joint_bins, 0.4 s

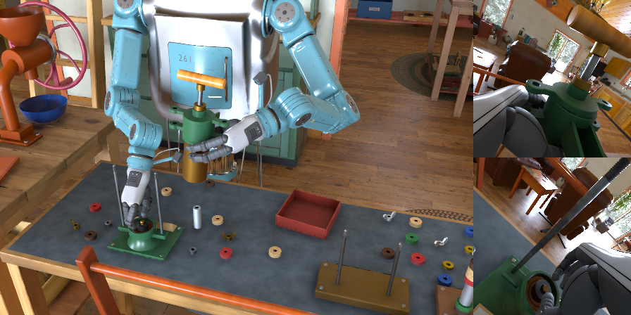R joints 36 -1 -45 78 -5 -73 46, 539 -11 68, 1 0 -100, 100 1 1, 13, tips 17 27 106, 17 67 108, 6 43 73. L joints 32 37 -14 103 78 -50 49, 554 163 332, 7 -94 -34, -100 -8 3, 46, tips 13 -17 124, 23 -77 125, 6 -79 125. Torso joints 346. Base. Camera 1319 493 788, -82 -26 -51, -30 95 0

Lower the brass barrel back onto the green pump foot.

121 134 129 165 129 99 124 58 127 121 130 127 134 128 128 128 128 127 129 128 130 124 129 130 83 128 128 128 128 128 128 128 128 128 128 128 128 128
